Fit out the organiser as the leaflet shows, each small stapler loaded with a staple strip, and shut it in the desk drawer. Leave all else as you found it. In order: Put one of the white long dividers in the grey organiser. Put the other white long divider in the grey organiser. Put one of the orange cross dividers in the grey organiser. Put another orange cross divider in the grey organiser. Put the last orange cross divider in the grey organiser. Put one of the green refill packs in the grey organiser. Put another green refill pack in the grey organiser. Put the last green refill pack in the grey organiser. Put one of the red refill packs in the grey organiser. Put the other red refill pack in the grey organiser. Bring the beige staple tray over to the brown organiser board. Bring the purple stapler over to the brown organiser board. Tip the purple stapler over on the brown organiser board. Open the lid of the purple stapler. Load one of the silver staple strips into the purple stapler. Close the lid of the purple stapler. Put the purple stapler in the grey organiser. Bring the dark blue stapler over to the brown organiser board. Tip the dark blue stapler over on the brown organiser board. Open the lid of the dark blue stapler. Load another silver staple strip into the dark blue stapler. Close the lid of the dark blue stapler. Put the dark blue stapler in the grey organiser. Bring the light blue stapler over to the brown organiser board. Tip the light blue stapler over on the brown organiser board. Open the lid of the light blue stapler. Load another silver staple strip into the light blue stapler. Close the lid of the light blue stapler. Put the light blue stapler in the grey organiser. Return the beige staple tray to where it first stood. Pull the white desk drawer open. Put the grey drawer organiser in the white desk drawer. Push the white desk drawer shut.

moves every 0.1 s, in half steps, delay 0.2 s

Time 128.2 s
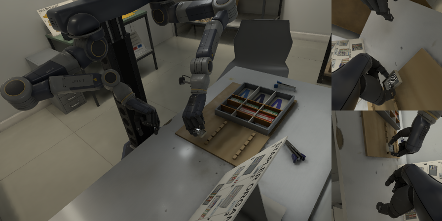C537 R460639405497587450600500494026t515518625i515575626m506544574r490540566l478539560e362581408 L507647406524594477569500572016t515475625i515431626m506456567r490458559l479460554e549567497

hold
hold
L500508500
L502518498
L500518498
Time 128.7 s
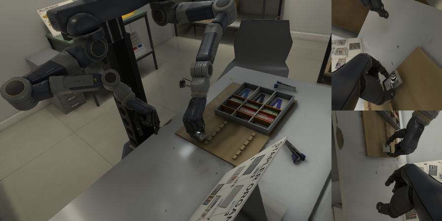C537 R460639405497587450600500494026t515518625i515575626m506544574r490540566l478539560e362581408 L507649407524594476569500572016t514475625i515431626m506456568r490458560l479460555e549568497

L500510500
L504504500
L506500496t501496499i500505499
L506498498t500499500i500502500
Lt500501500i500499500
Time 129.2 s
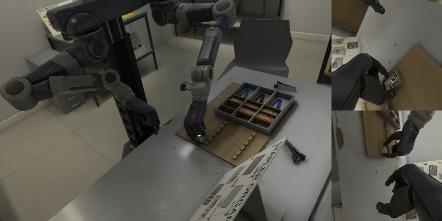C537 R460639405497587450600500494026t515518625i515575626m506544574r490540566l478539560e362581408 L508653405524594476569500572016t514475625i515431626m506456568r490458560l479460555e549571496

Lt500502500i501498500
Lt499503500i500497500
Lt500504500i500496500
Lt500505500i499495500m500500503r500500502l500500502
Li500497500m500500505
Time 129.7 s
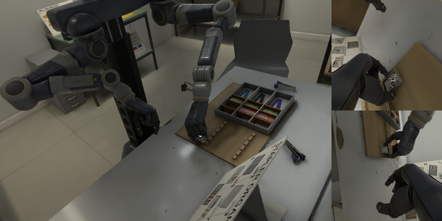C537 R460639405497587450600500494026t515518625i515575626m506544574r490540566l478539560e362581408 L509653405524594476569500572021t514478625i515428626m506456568r490458560l479460555e549571496

Lt501502500m500500505r499500503
Ll500500502
Lm500500502r500500502
Li500501499r500500502
L498496502l500501501
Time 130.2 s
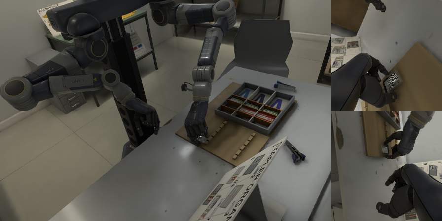C537 R460639405497587450600500494026t515518625i515575626m506544574r490540566l478539560e362581408 L509653405524594476569500572027t515482625i515424626m506456574r490458564l478460558e549571496

L498478502r500501501
L498456504e502474504
L500448504r500501501l501500501e502468504
L498452504e502472506
L498470504
hold
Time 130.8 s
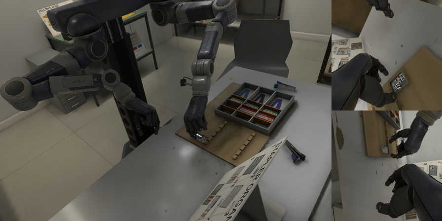C537 R460639405497587450600500494026t515518625i515575626m506544574r490540566l478539560e362581407 L508644405525594476569500572026t515482625i515425625m506456574r490460566l478461559e550564498

hold
hold
L522492534502486506500
L547484565504470510500
L555482579502466512500e529458572
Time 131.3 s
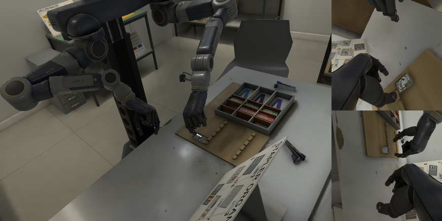C537 R460639405497587450600500494026t515518625i515575626m506544574r490540566l478539560e362581407 L508642406524594477568500573026t515482625i515425625m506456574r490460566l479461560e551562500

L553482579502464514500e523462572
L551482575504464514500
L551484575506466512500
L551484575506466512500e513480582
L553484575504464512500e505478578
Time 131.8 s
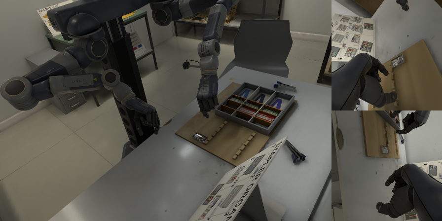C537 R460639405497587450600500494026t515518625i515575626m506544574r490540566l478539560e362581408 L523637427518598487540504592026t515482625i515425625m506456574r490460566l479461560e558554522

L553484575504464512500e505496590
L551484575504464514500e503516598
L553484577504466514500e497528600
L553482577504466512500e489524598
L553484575504464512500e481524590
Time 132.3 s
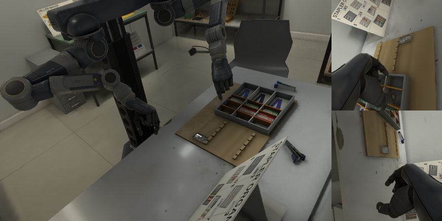C537 R460639405497587450600500494026t515518625i515575626m506544574r490540566l478539560e362581407 L538632449509600496505504600026t515482625i515425625m506456574r490460566l479461560e558554549

L549486569504468512500e477514578
L529490544504482506500e485502544
L508496514502494502500
hold
hold
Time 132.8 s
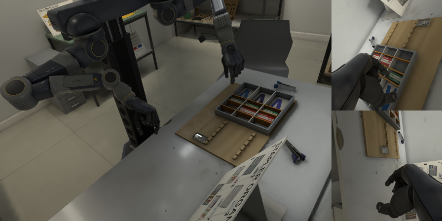C537 R460639405497587450600500494026t515518625i515575626m506544574r490540566l478539560e362581407 L549629465500600500480500598026t515482625i515425625m506456574r490460566l479461560e554557566

hold
hold
Le502508500
Le502524504
Le502526504
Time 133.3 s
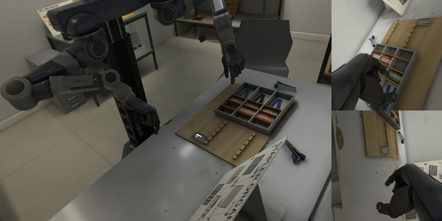C537 R460639405497587450600500494026t515518625i515575626m506544574r490540566l478539560e362581407 L549629465500600500480500598026t515482625i515425625m506456574r490460566l479461560e554558566

hold
hold
hold
hold
B501501502
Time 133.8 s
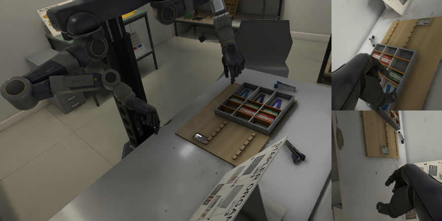C537 R460639405497587450600500494026t515518625i515575626m506544574r490540566l478539560e362581408 L549629465500600500480500598026t515482625i515425625m506456574r490460566l479461560e554561567

B506503511
B514506525
B522510539
B529514550
B534517559
B537519566
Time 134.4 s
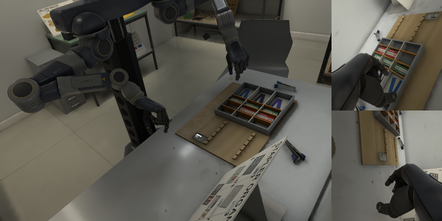C537 R477639405502587450600500503026t515518625i515575626m506544574r490540566l478539560e384581397 L560629473500600500471500596026t515482625i515425625m506456574r490460566l479461560e557561577

B538520570
B539520571
B537519568
B534518562
B529515553
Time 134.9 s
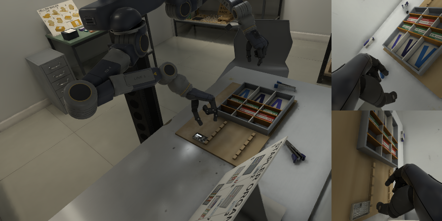C537 R527639415514587452596500529026t515518625i515575626m506544574r490540566l478539560e439581383 L589629502500600500447500585026t515482625i515425625m506456574r490460566l479461560e559561602

B523511542
B516508529
B509504515
hold
hold
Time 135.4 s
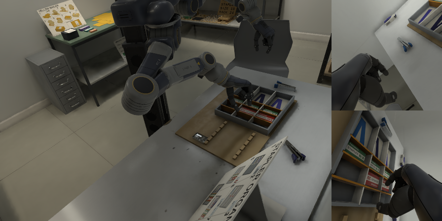C537 R556639428522587455590501544026t515518625i515575626m506544574r490540566l478539560e470581381 L603629524500600500434500575026t515482625i515425625m506456574r490460566l479461560e557561615

hold
hold
hold
hold
hold
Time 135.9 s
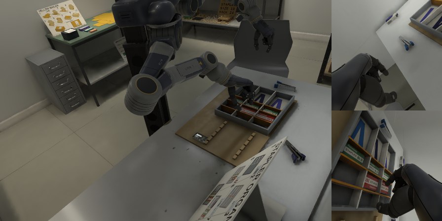C537 R556639428522587455590500544026t515518625i515575626m506544574r490540566l478539560e470581381 L603629524500600500434500575026t515482625i515425625m506456574r490460566l479461560e558561615

R506498500502504500500
R546496495512520496500t500494500i500506500
R590494493524536492500
R608494493532542492500e592566509
R608494493532544492500e592556515
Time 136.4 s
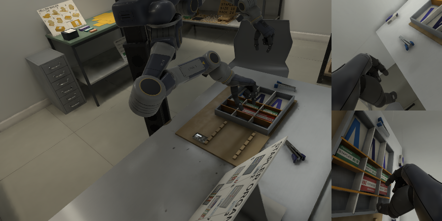C537 R563639427519589459594496534031t515515625i515579626m506544574r490540566l478539560e479589381 L603629524500600500434500575026t515482625i515425625m506456574r490460566l479461560e558561615

R606492491530546490500e590552523
R606492491530546490500e588544527
R606492491530544490500e586536531
R606492489530544490500e586526535
R608492489530546490500e584518537
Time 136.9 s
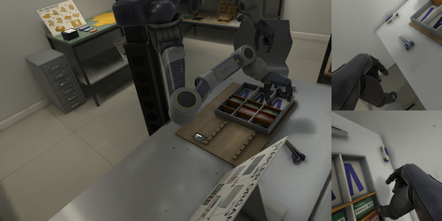C537 R594638426513597481598485489035t515512625i515581626m506544574r490540566l478539560e504602387 L603629524500600500434500575026t515482625i515425625m506456574r490460566l479461560e558561615

R606492491530546490500e585510541
R606492491528544490500e583500543
R606492489528544490500e583492547
R606492489530546488500e581486551
R604494489528544488500e579480555
